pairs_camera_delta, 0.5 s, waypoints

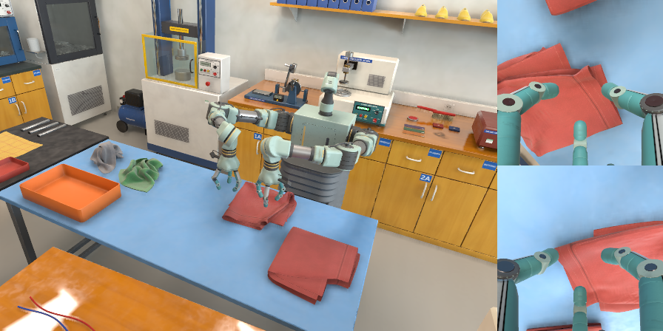R -90 85 1466, -6 87 49, 92 -14 37, 59, tips 0 -38 147, 33 18 147, -33 19 147. L 79 136 1399, -5 86 50, -26 47 -84, 59, tips 0 38 147, 32 -19 147, -32 -19 147. Base. Camera 940, 5 -87 -50

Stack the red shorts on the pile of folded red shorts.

R: position x=-2 y=+9 z=-5 rotation rx=+0.0 ry=+0.6 rz=+0.2 grip=+1 thumb thumb_x=+0 thumb_y=+0 thumb_z=+0 index index_x=+0 index_y=+0 index_z=+0 middle middle_x=+1 middle_y=+0 middle_z=+0 | L: position x=-7 y=+8 z=-3 rotation rx=-0.6 ry=+1.0 rz=+0.6 grip=+1 thumb thumb_x=+0 thumb_y=+0 thumb_z=+0 index index_x=+0 index_y=+0 index_z=+0 middle middle_x=+0 middle_y=+0 middle_z=+0 | base forward=+0 left=+0 turn_left=+0.0
